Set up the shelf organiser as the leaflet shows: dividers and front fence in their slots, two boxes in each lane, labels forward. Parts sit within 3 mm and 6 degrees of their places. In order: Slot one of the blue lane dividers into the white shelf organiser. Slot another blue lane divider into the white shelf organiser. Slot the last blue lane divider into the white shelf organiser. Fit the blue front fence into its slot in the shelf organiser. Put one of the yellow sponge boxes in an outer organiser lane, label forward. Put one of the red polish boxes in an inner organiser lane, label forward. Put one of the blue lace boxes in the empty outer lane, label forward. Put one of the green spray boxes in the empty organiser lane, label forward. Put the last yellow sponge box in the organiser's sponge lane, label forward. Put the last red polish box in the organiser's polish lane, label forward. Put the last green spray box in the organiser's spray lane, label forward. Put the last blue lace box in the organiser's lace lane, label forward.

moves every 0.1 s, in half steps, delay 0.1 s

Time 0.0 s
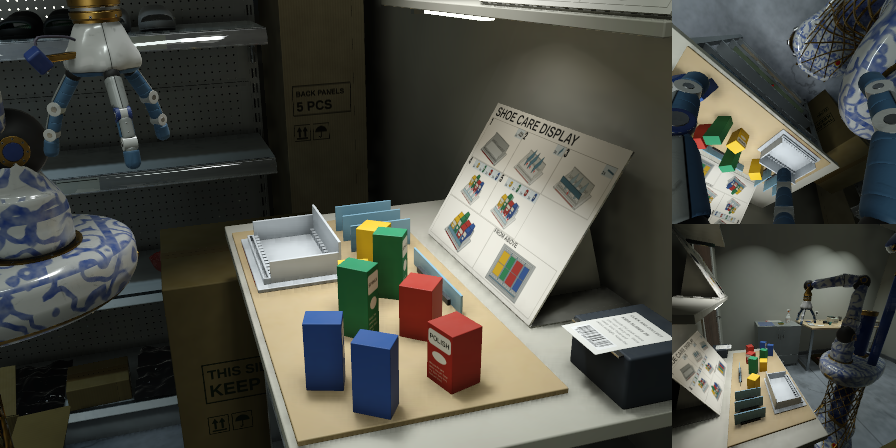C521 R429548460500600501450500587142t500418647i571541647m429541647e353477488

hold
B502495497
B507483488
B514469478
B517460472
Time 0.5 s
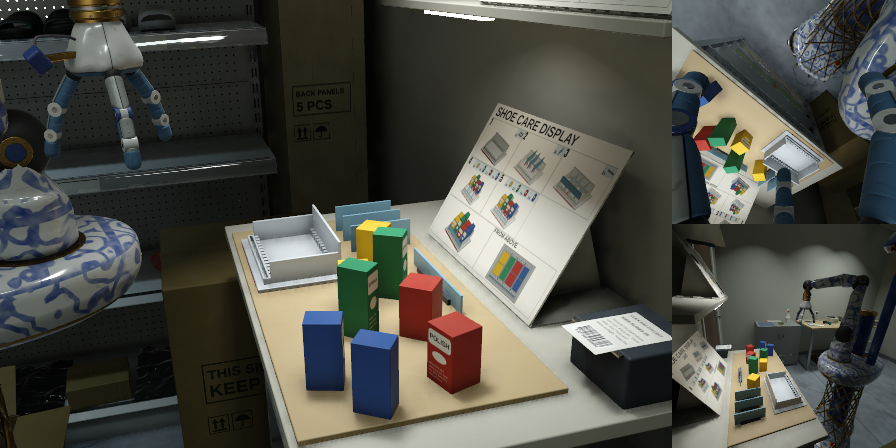C521 R431548456500600500452500588142t500418647i571541647m429541647e355477486

B517461473
B513470479
B507486490
hold
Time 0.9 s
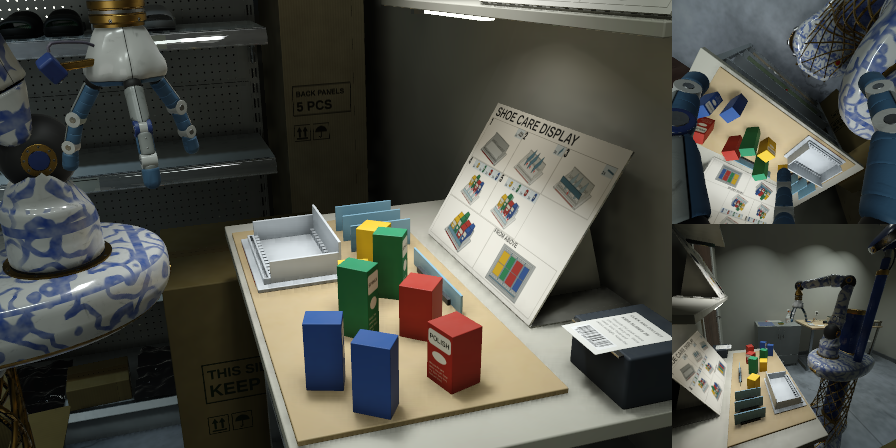C521 R441548440500600501458499591142t500418647i571541647m429541647e368477476

hold
hold
hold
hold
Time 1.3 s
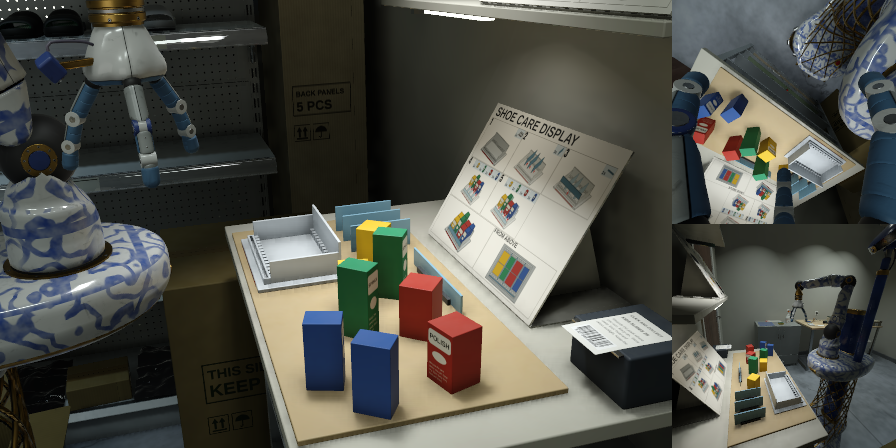C521 R441548441500600501458499591142t500418647i571541647m429541647e368477476

hold
R508500514500510500500t500505500i496498500m504498500
R518500530500524498500t500510500i491495500m509495500
R534498558502546496500t500511500i490494500m510494500
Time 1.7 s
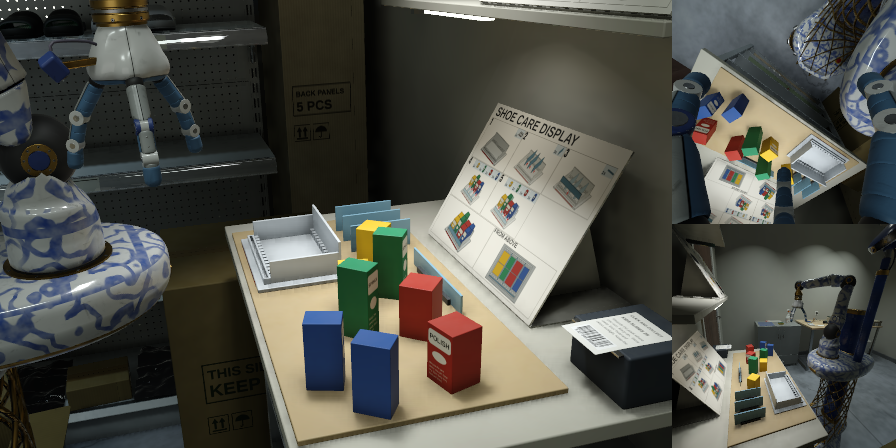C521 R442548443500600500463500593142t500421647i568539647m432539647e369477476

R549498582504566494500t500510500i491495500m509495500
R559500598504578494500t500507500i491495500m509495500
R563500608506584494500t500506500i491495500m509495500
R565500610508586494500t500505500i491495500m509495500
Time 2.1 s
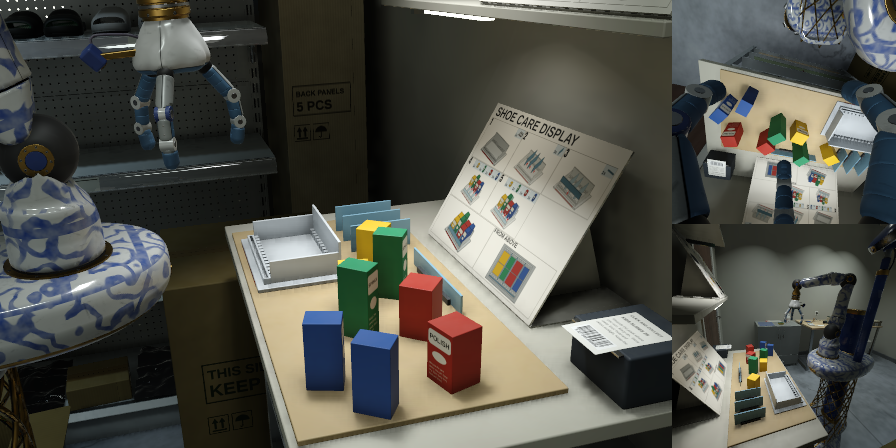C521 R453548460504600501511499599115t500434647i556532647m444532647e372475481

R565500610510588494500t500506500i491495500m509495500
R565500610512588494500t500507500i491494500m509494500
R565502612512588494500t500508500i491494500m509494500
R567506612512586494500t500508500i490494500m510494500
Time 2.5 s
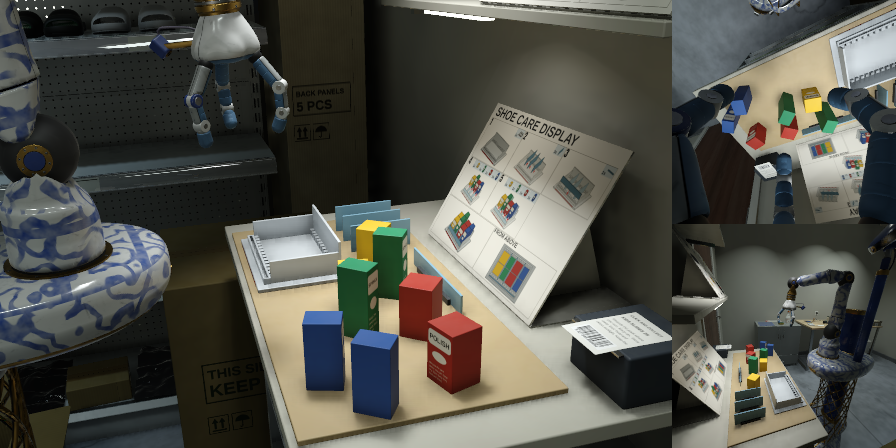C521 R466548483508600502568493573093t500442647i545526647m455526647e380473486

R567516612514586494500t500508500i490494500m510494500
R567540612516588494500t500508500i489494500m511494500
R565564610516586494500t500508500i489494500m511494500
R565580610516586496500t500511499i489494499m511494499
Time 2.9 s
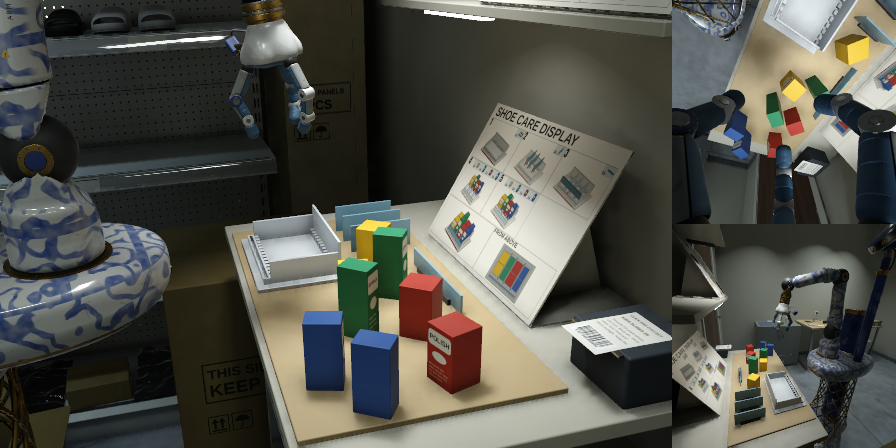C521 R480554506513599503598486516068t500452647i533519647m467519647e392473492

R565586612518586496500t500512499i495497499m506497499
R565590612518586494500t500512500i496498500m504498500
R565590610520586494500t500512500i498499500m502499500
R565588610522586496500t500506499i489494497m511494497
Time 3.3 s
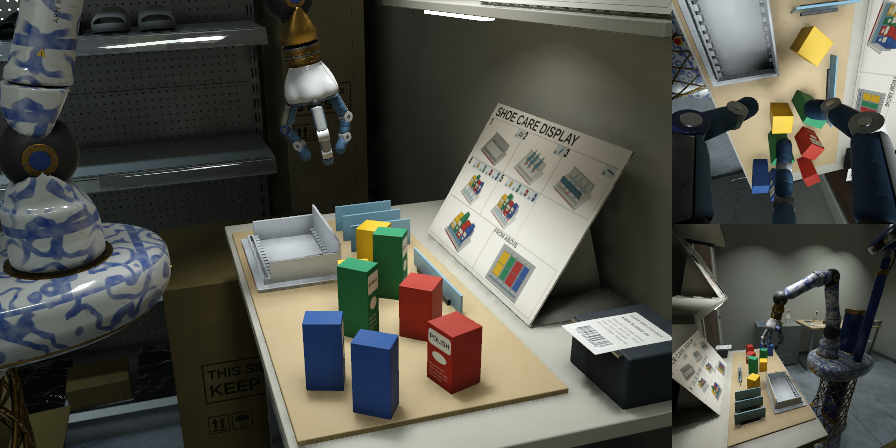C521 R496575532518598505584487447045t500468647i525515647m475515647e415478505

R565590610522584496500t500501500i499499500m501499500
R563590606520580496500t500503499i497498499m503498499
R555590596520572496500t500502500i504502501m496502501
R540588570516554496500t500502501m497502501
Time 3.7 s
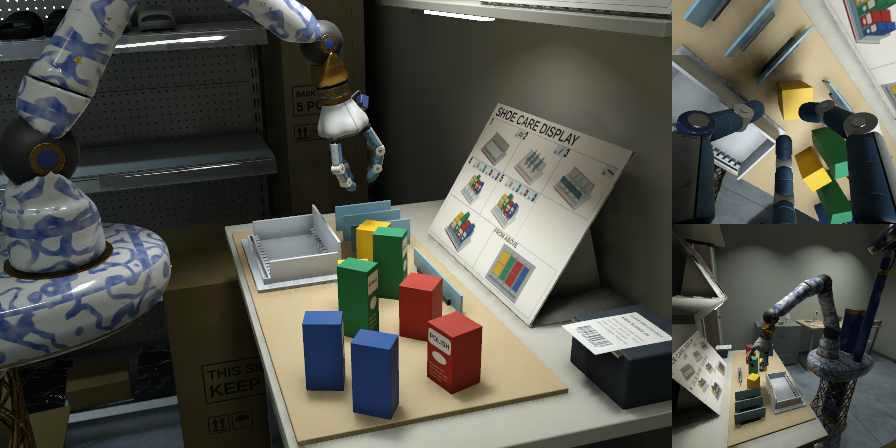C521 R508594554522597506540497408036t500472646i521512646m479512646e431490523

R526582542510534496500t500500501
R512562520506516496500
R504540506
R502520498
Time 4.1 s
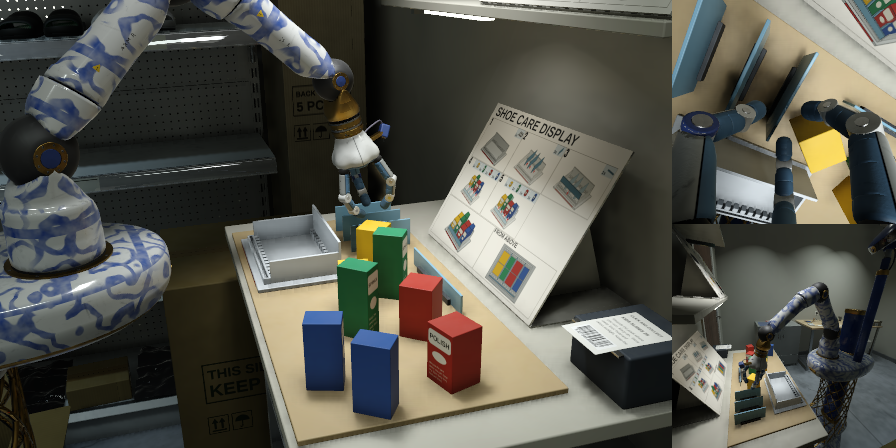C521 R512607560524597507525501403040t500472647i524514646m476514647e436498530

R502506498
hold
hold
R498500496
R498502492498502500500
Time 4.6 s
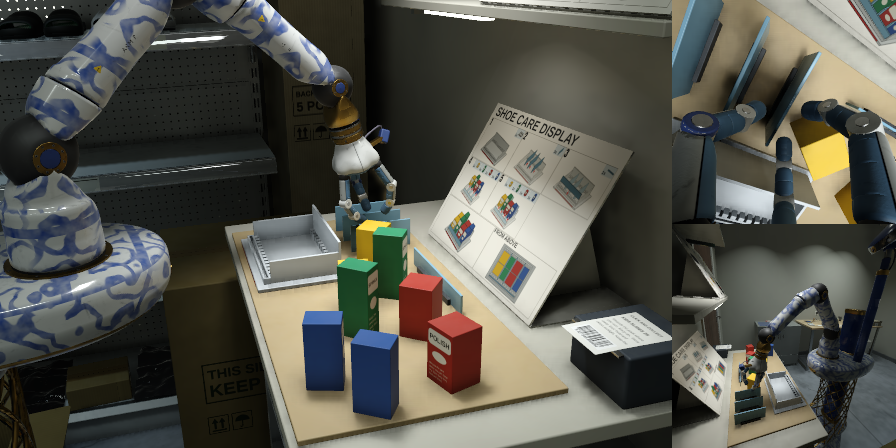C521 R512608560525597507525501403040t500472647i524514646m476514647e437498530

R498506492
R498512494
R500522496
R500532498
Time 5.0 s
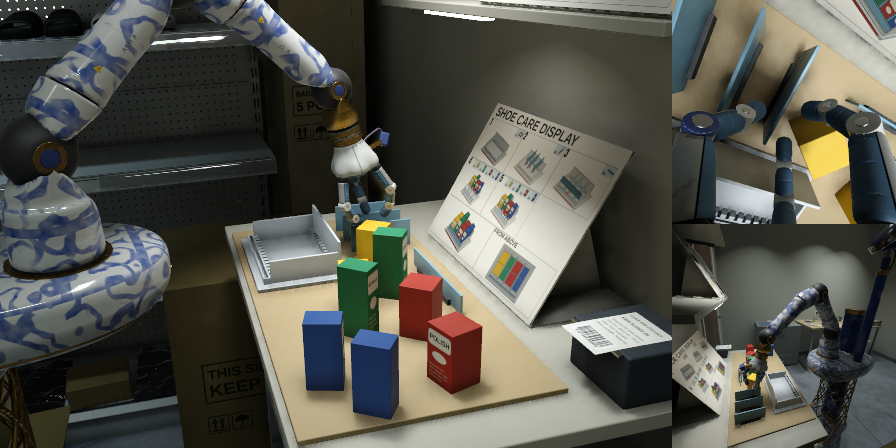C521 R512610558525597506524500403040t500472647i524514646m476514647e437499530

R500536500
R500532502
R498522500
R500510500
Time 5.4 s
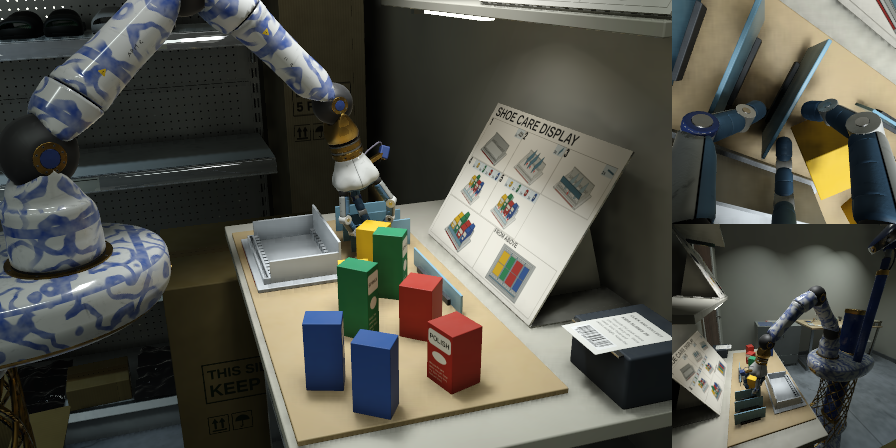C521 R512617558525597506524500403040t500472647i524514646m476514647e439502532

hold
hold
hold
R498500500t500505500i497498501m504497500
R498502500
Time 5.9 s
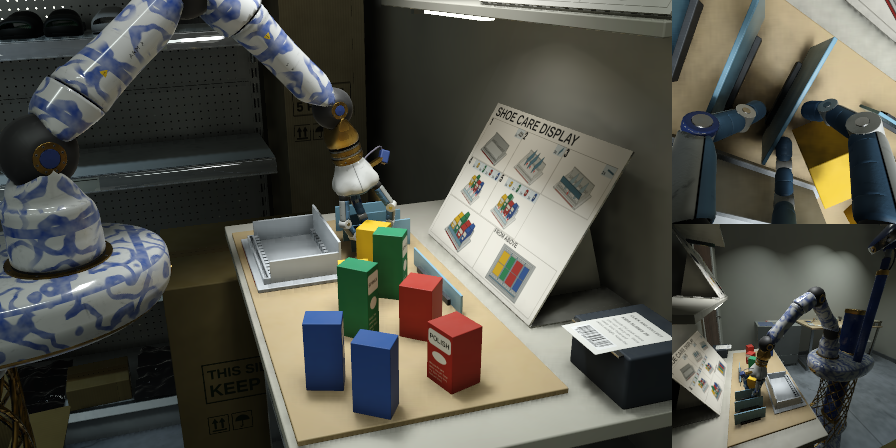C521 R512618558525597506524500403040t500472647i524514646m476514647e440503532

R500502500t500505500i496498500m505497500
Rt500505500i495497500m505498500
Rt500505500i495497500m505498500
Rt500505500i495497500m505497500
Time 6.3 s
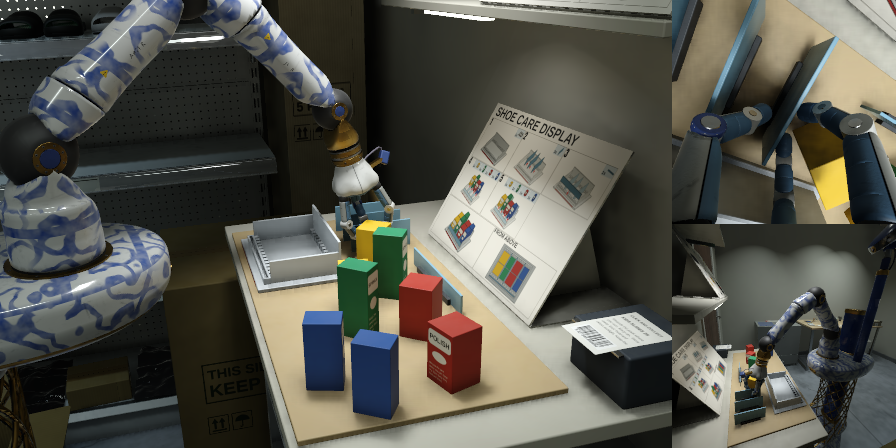C521 R512619558525597506524500403027t500479647i519511647m482511647e440503532

Rt500505500i495497500m505497500
Rt500505500i495497500m505497500
Rt500505500i495497500m505497500
Rt500505500i495497500m505497500
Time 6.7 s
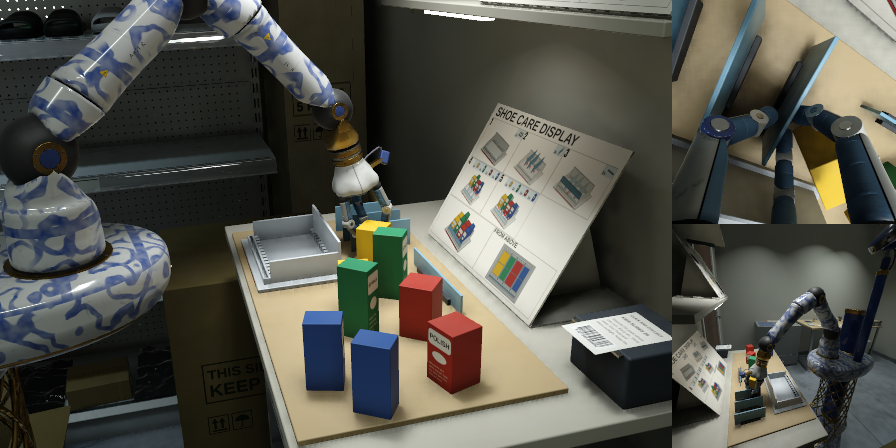C521 R511619558525597506524500403013t500486647i513507647m488507647e440503532

Rt500505500i494497500m505497500
Ri494497500m505497500
Rt500500499i494496499m501499499
Rt500504498i495496497m505497497
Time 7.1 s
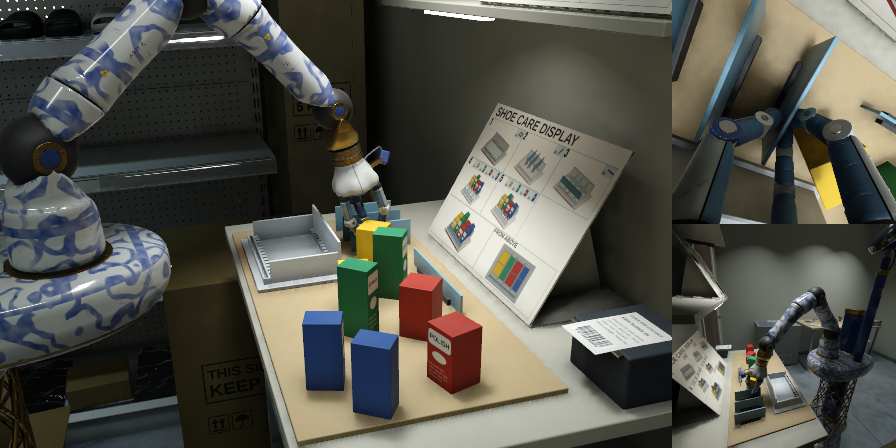C521 R511618558525597506524500403005t500488648i508506648m491506648e440503532

Rt500510495i491494493m510493493
Rt500515493i487491490m515490490
R500496500t500515492i486490489m515490489
R500484500m514490490
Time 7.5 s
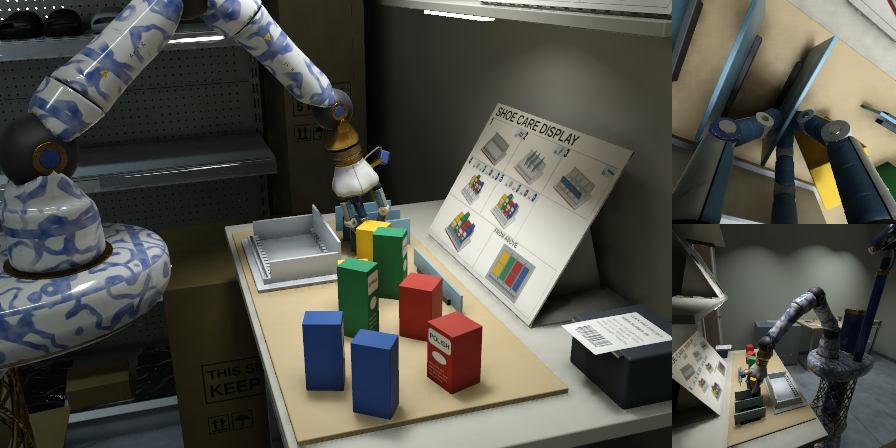C521 R511619558525597506524500403001t500490647i506505646m494505646e440503532

R498466498
R494440496m513489491
R486418490
R468408478
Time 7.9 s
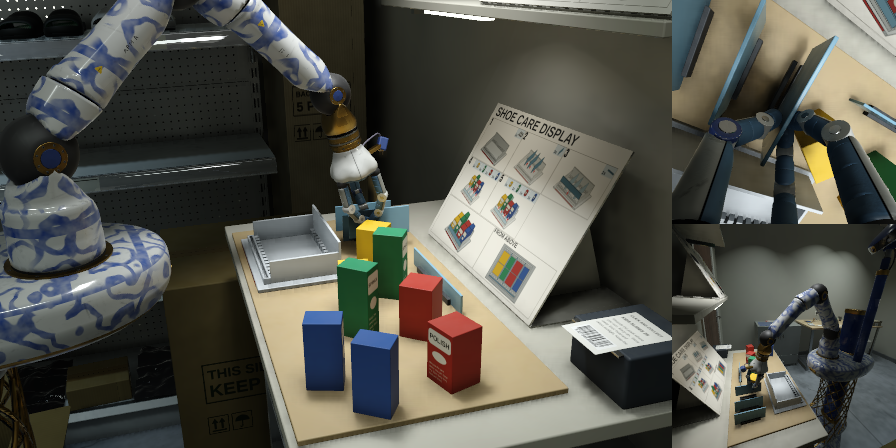C521 R511609558525597506524500403001t500490647i506504646m494505646e437499531

R444412462
R422430449500500502500i488489491
R408454439
R404476435500500502500
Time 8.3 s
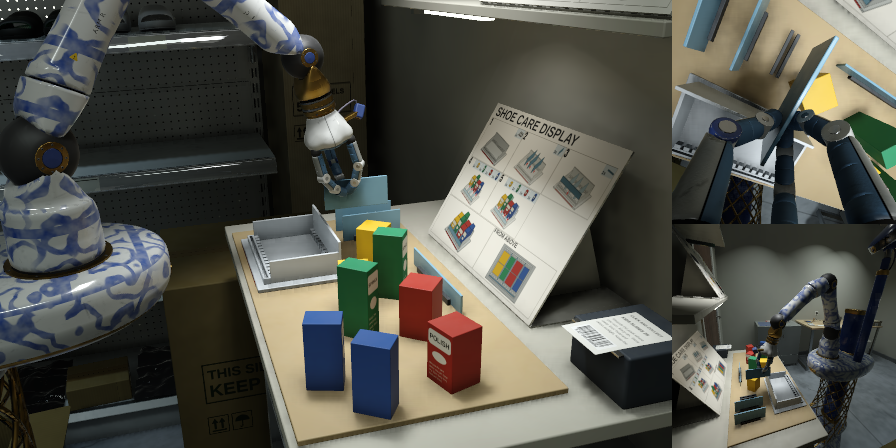C521 R497593549525596507524501403001t500490647i506504646m494504646e423486522

R402492435
R410504441500500502500
R422514449m512488491
R444532464
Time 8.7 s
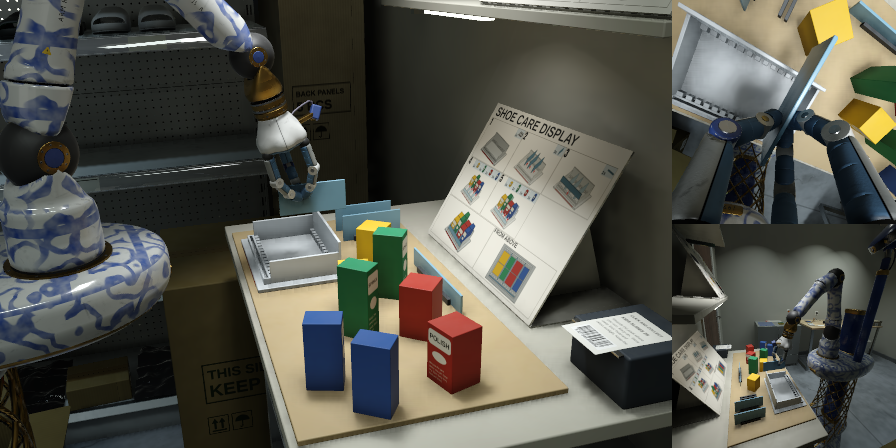C521 R478592536525596508524501403001t500490647i506504646m494504646e408477509

R468552480
R488568492
R496574496
R498558498
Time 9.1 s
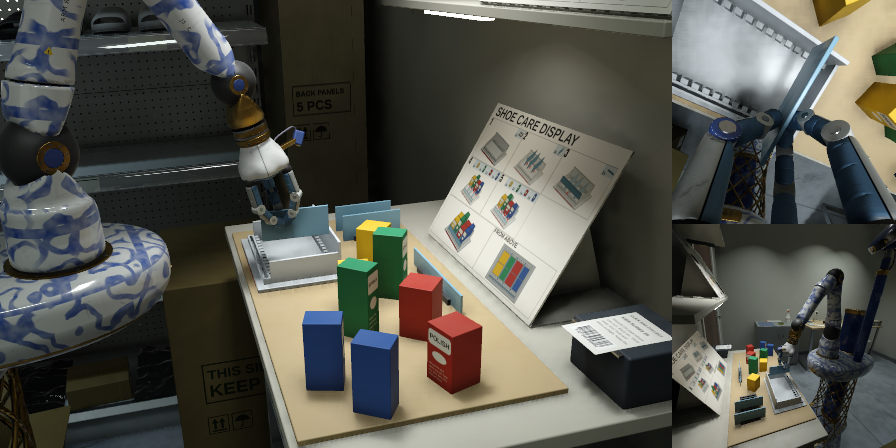C521 R472603532525597507524501403001t500490647i506504646m494504646e409477510

R500536500
R498518500
Ri489488491m511488491
hold
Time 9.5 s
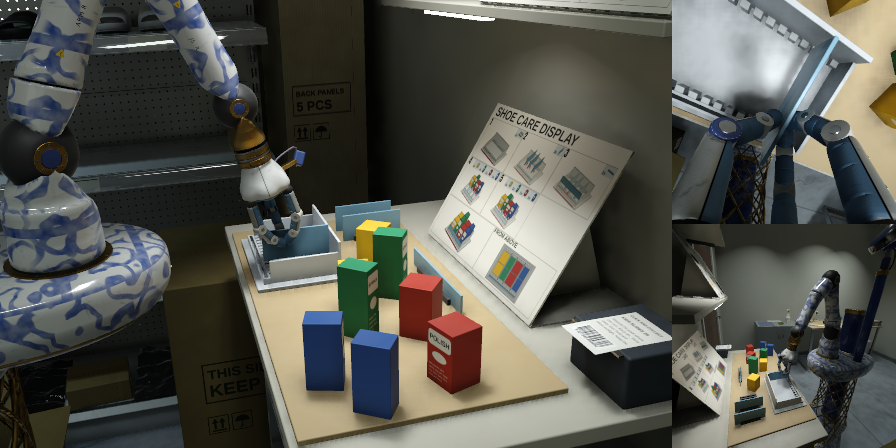C521 R471610532525597507524501403001t500490647i506504646m494504646e416480514

R500498500
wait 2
R502500500502500500500
R506504502504500500500
R508508502506498500500
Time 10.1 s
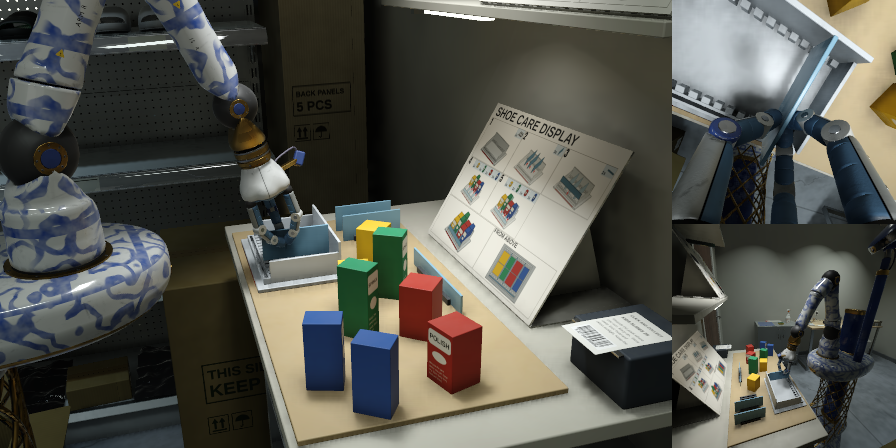C521 R472610532525597508524501403001t500489647i506504646m494504646e417480514

R506510502
R504510500
R502510502502500500500
R500510500t500515492i490488492m510487492
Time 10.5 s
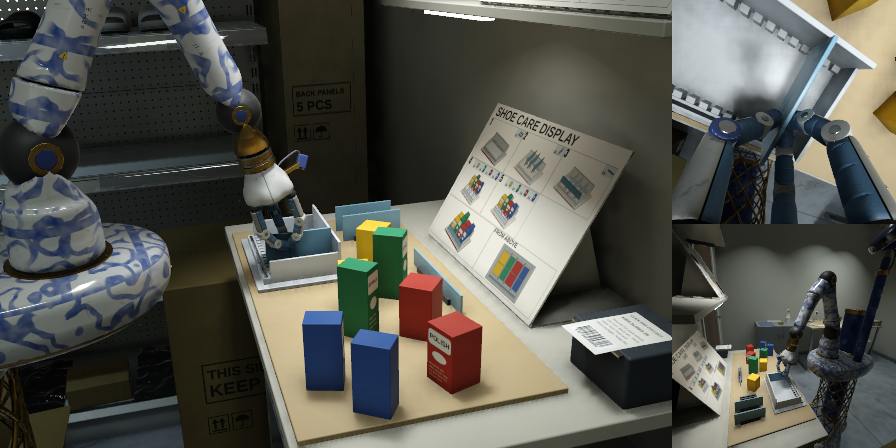C521 R473613533524596510525504403001t500489647i506504646m494504646e421481512

R500510498
R500512500
R500512500
R500510500
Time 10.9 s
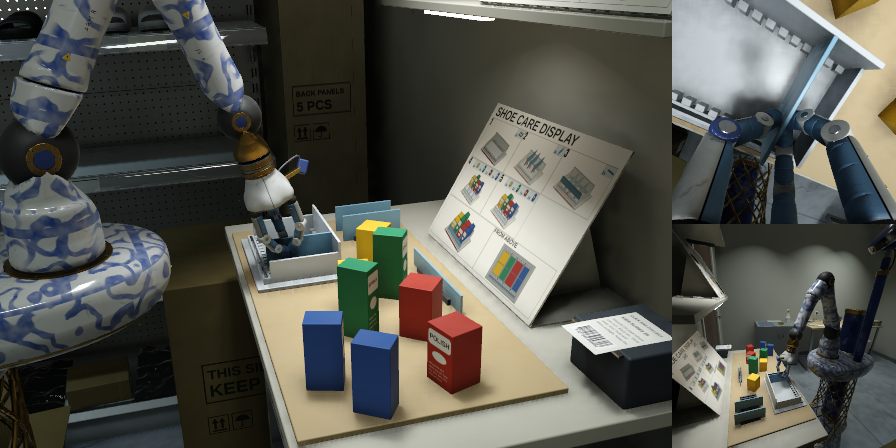C521 R473615533524596511525504403001t500489647i506504646m494504646e423482512

R500508500
R500508500
hold
R500500500
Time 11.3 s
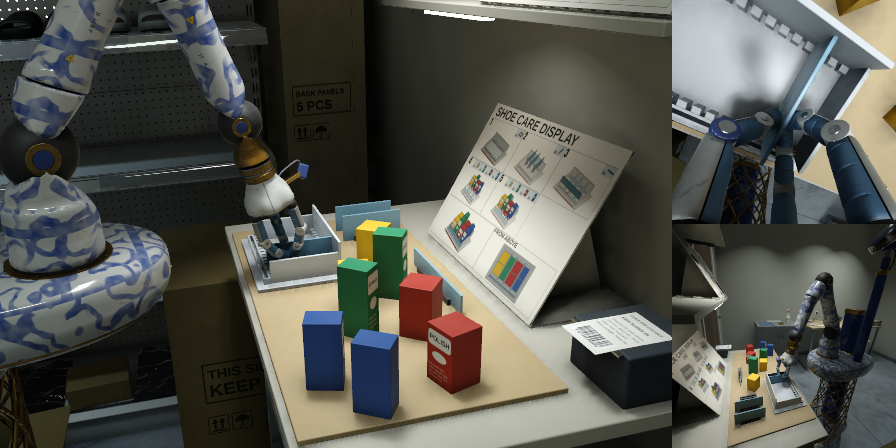C521 R473617533525596511525505403001t500489647i506504646m494504646e425483512

hold
R500500500t500516491i491489492m509487492
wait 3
Ri491491493m509490492
R500498500t500508496i496495497m504494497
Rt500499500i500499500m500499500
Ri501500500m499500500
Rt500499500i502501500m499501500
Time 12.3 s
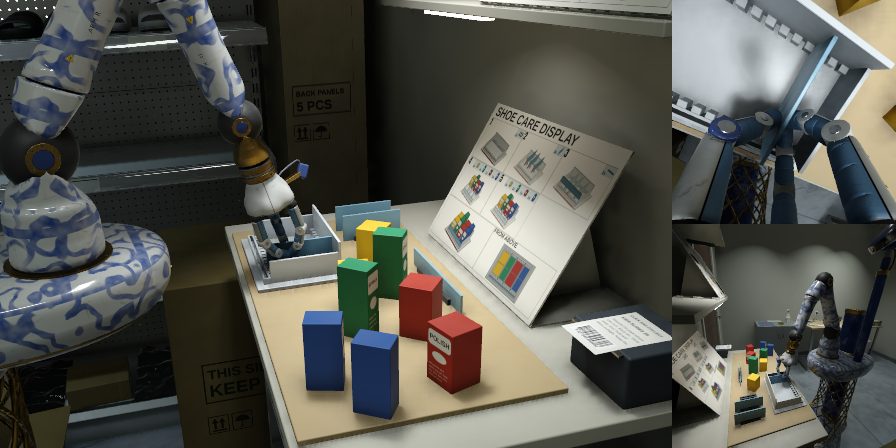C521 R473616533525596511525505403003t500488647i507504647m493504646e424483512

Rt500499499m498501499
Rt500497500i503501500m497501500
R500496500t500491499i510505500m489505500
R500492500t500487500i514507500m486507501
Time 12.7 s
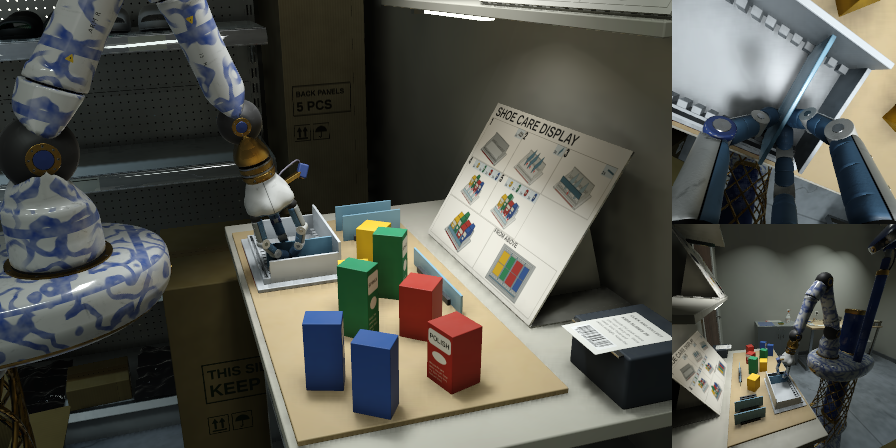C521 R473616533525596511525505403009t500485647i509506647m491506646e424483512

R500478500t500488499i513508500m487508500
R500462502t500494500
R506442508t500498500
R516432518i502501500m498501500
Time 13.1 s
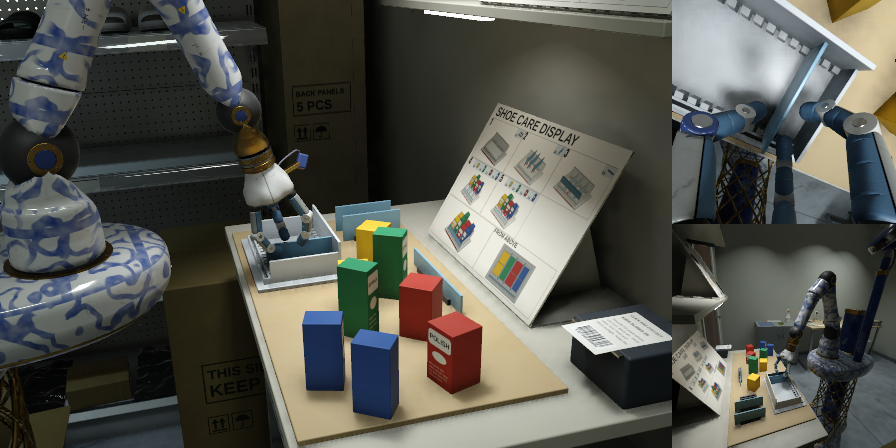C521 R473610533525596511525505403038t500472646i523513647m477514646e420481511

R538450540498500500500
R560476562496500500500
R579494581
R587500589498500500500
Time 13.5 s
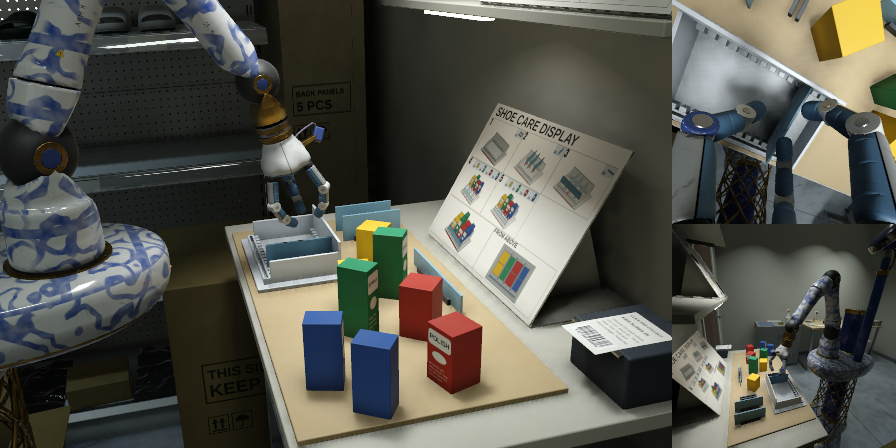C521 R483602543524597509525503403040t500472647i524514647m476514646e416480514

R589500593498500498500
R589502593498500498500
R585512591498500498500
R579522581
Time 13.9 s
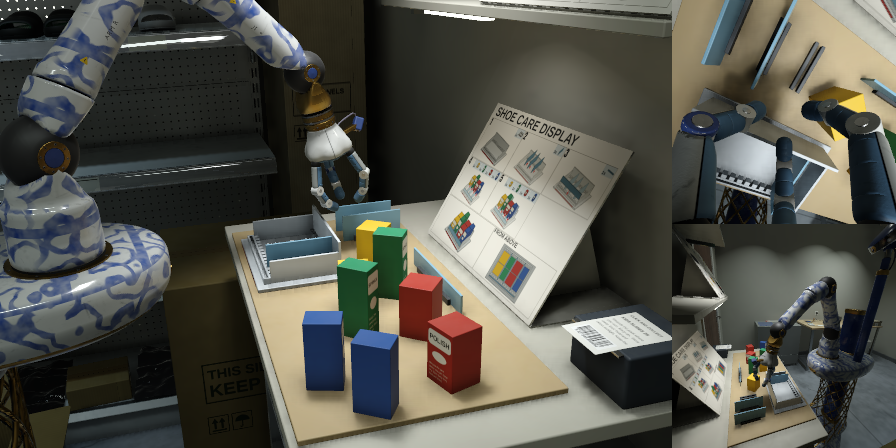C521 R504603565524597507525500403040t500472647i524514647m476514646e429494532

R558530562500500498500
R536530538
R516520518
hold
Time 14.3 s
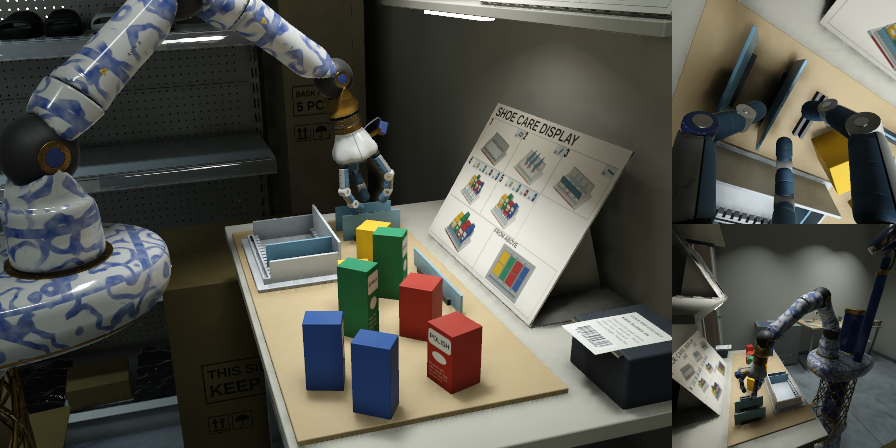C521 R512608574524597506525500403040t500472647i524514647m476514646e435503538

hold
hold
R500516500t500505500i496498500m504498500
R500532500
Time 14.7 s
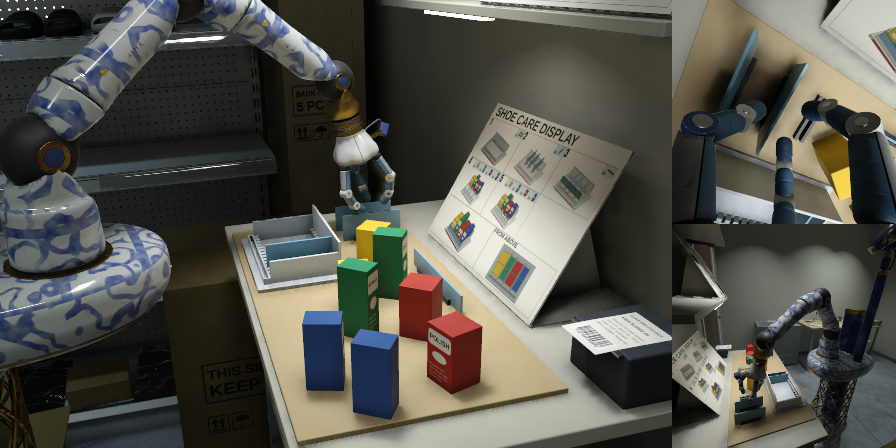C521 R513608574525597507525500403039t500472647i524514647m476514646e436504539

R502544498t500505500i496497500m504498500
R500544498t500505500i496497500m504498500
R500532500t500505500i496497500m504498500
R500518500t500505500i496498500m504497500
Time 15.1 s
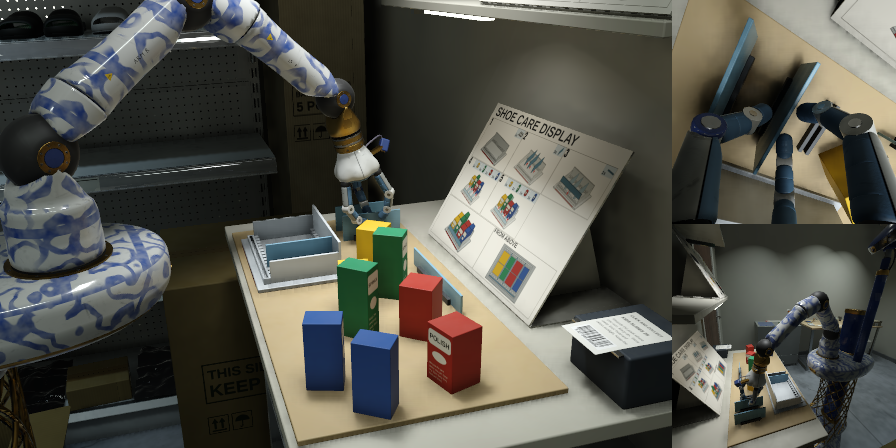C521 R513617574525597506525500403027t500479647i519511647m481511646e438508540

Rt500505500i495498500m504497500
Rt500505500i495498500m504497500
Rt500505500i495497500m504498500
Rt500505500i495497500m504498500
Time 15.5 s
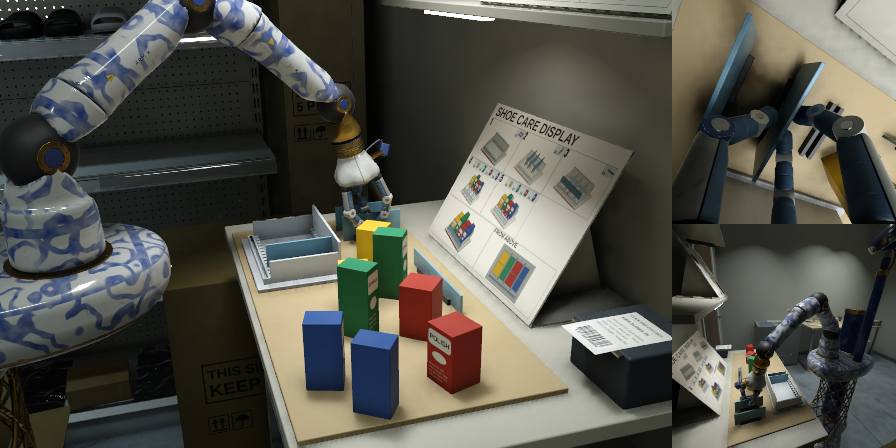C521 R513619574525597507525500403016t500485647i514508647m486508646e439509541

Rt500505500i495497500m504498500
Rt500505500i495497500m504497500
Rt500500499i500499500m504497500
Rm505497500
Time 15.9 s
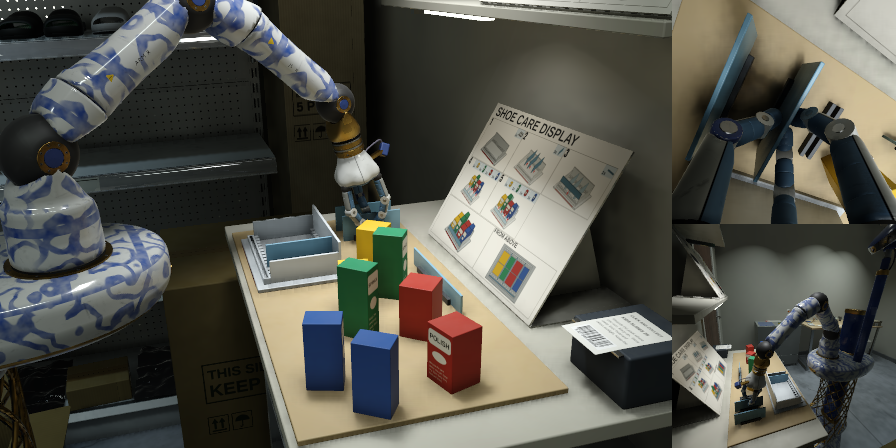C521 R513619574525597507525500403007t500489648i510506648m489507647e439509541

Rt500500499m506496499
Ri500500499m506496499
Rt500506498i493496496m506496496
Rt500510495i487492493m511493492
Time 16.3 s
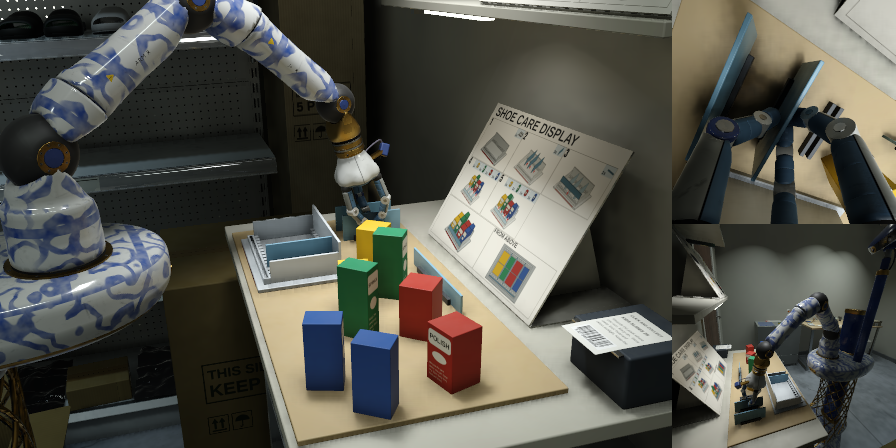C521 R513619574525597507525500403006t500487647i510506647m493505648e439509541

Rt500514493i483490490m515490488
Rt500513493i485491490
R500498500t500513493
R500484500
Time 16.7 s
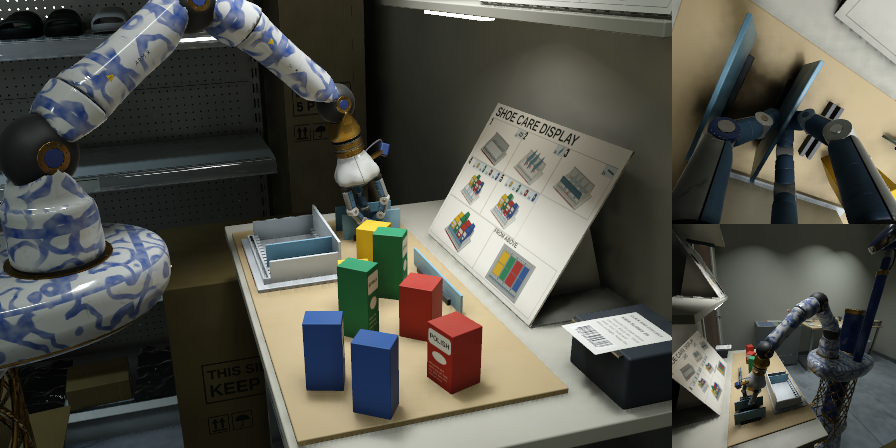C521 R513619574525597507525500403001t500489646i506504645m495504646e439509541

R500466498
R494440494
R486418490
R464408478
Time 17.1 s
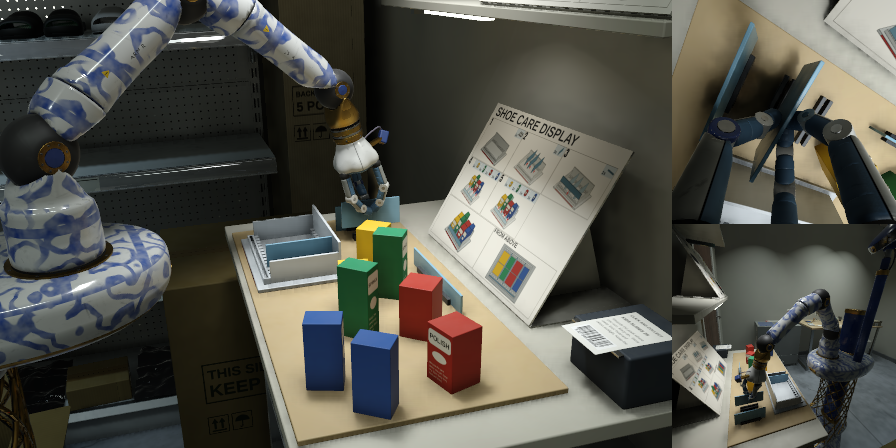C521 R512610573525597507525500403001t500489646i506504645m495504646e437505539

R442414462500500498500
R420434447
R406460439500498500500
R400482435502498500500
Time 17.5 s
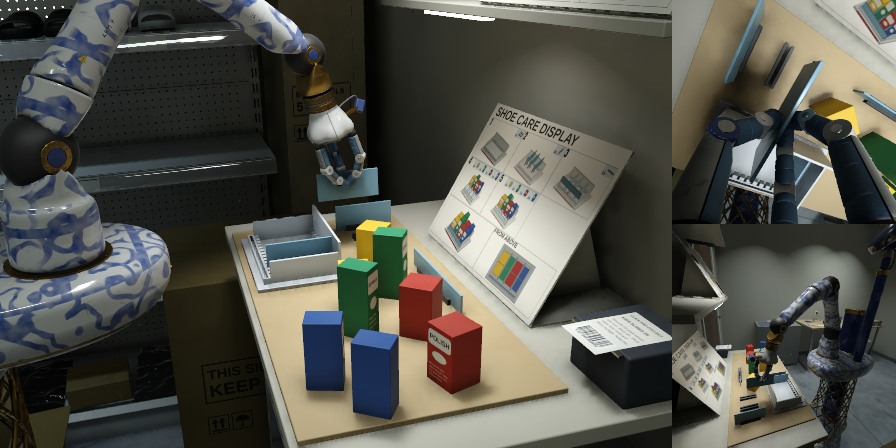C521 R499594565527596508525501403001t500489646i506504645m495504646e424490531

R400494435502498500500
R408502439
R420510449500498500500
R444528464
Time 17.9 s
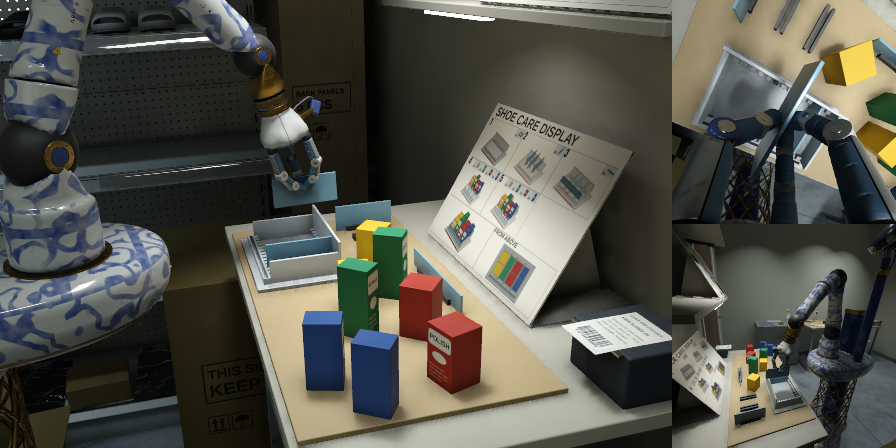C521 R478593552527596510527502404001t500489646i506504645m495504646e410479518

R466546478
R486564492
R496572498
R500558500
